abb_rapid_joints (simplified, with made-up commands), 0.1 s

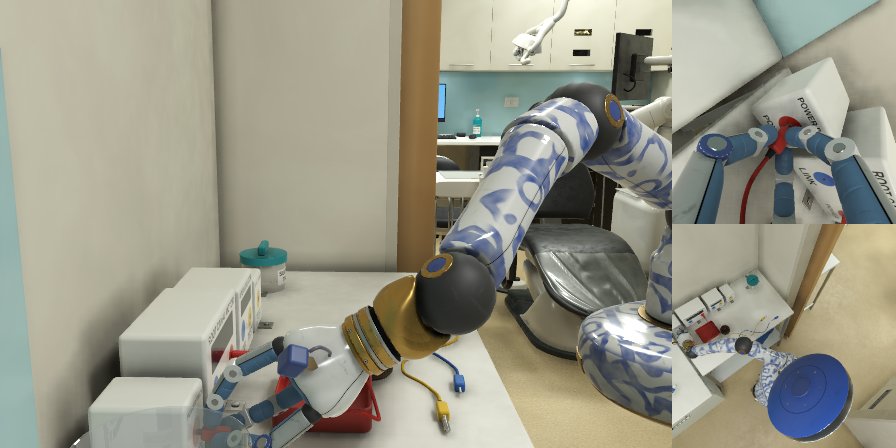R joints -43 60 22 66 83 -47 -14, 615 524 952, 83 16 -53, 42 -80 42, 11, tips 0 -16 147, 8 5 147, -13 8 147. Torso joints 527. Base. Camera 384 1070 1269, 21 -96 -20, -98 -22 0
MoveAbsJ [-42.8,60.0,22.2,65.7,83.2,-46.6,-14.4], v10, fine, tool0;
g_MoveTo 11.5;
Set_thumb [0.0,-15.8,146.9];
Set_index [8.4,4.9,147.1];
Set_middle [-13.4,8.0,146.8];
Set_torso [527.3];
Set_base [0.0,0.0,0.0];

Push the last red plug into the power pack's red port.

g_MoveTo 6.5;
Set_thumb [0.0,-13.6,145.8];
Set_index [3.5,2.0,145.6];
Set_middle [-10.6,6.0,145.2];
Set_base [0.1,0.1,0.0];
